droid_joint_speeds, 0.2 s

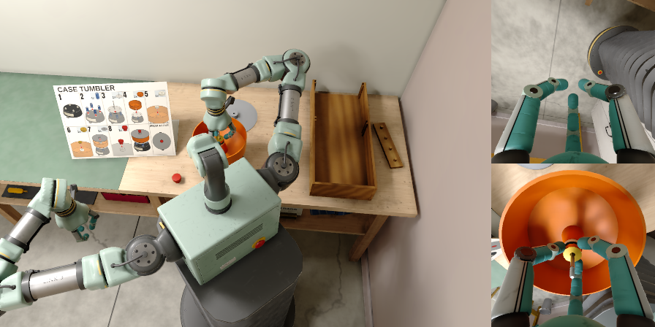R joints 108 48 -90 134 -108 111 56, 346 -193 179, 0 0 -100, -99 11 0, 29, tips 0 -22 146, 23 3 145, -13 17 145. L joints 111 76 -100 137 -117 115 -63, 314 340 141, 0 1 -100, 8 -100 -1, 20, tips 0 18 147, 15 -9 147, -15 -9 146. Torso joints 343. Base. Camera -389 191 1238, 46 -31 -83, -58 -82 -2

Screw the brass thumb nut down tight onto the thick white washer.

[0.18, -0.03, 0.09, -0.11, 0.17, 0.15, -0.08, 0.67, 0.000, -0.042, 0.003, 0.020, 0.040, 0.007, -0.063, 0.017, 0.003, 0.00, 0.00, 0.00, 0.00, 0.00, 0.00, 0.00, 0.86, 0.000, 0.000, 0.000, 0.000, 0.000, 0.000, 0.000, 0.000, 0.000, 0.000, 0.000, 0.000, 0.00]
